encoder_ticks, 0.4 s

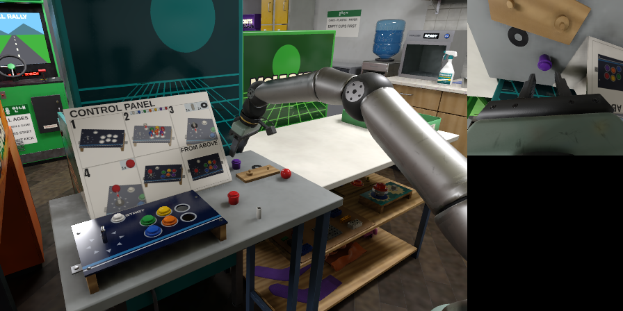R joints 18 57 26 50 -13 55 -23, 806 -51 66, 37 15 -92, -37 93 0, 39. Torso joints 451. Base. Camera -17 490 456, 78 -50 -38, -54 -84 -1
2248,2695,2342,2622,1901,2671,1790,39,451,0,0,2048

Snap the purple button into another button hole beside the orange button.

2248,2696,2341,2624,1901,2668,1790,39,451,0,0,2048
